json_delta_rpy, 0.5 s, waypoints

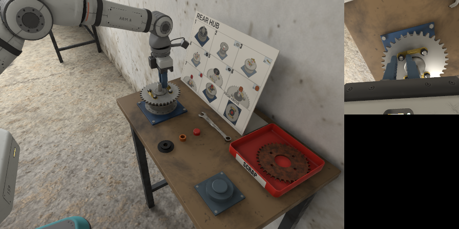R 729 158 96, 0 0 -100, -2 -100 0, 18. Base. Camera 498 -594 605, 25 72 -65, 93 -36 -4

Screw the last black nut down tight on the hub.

{"arm": {"position": {"x": 1.6, "y": 3.9, "z": 0.5}, "rotation": {"roll": -0.1, "pitch": 0.1, "yaw": -54.5}, "grip": 0.08}, "base": {"forward": -0.1, "left": 0.0, "turn_left": 0.0}}
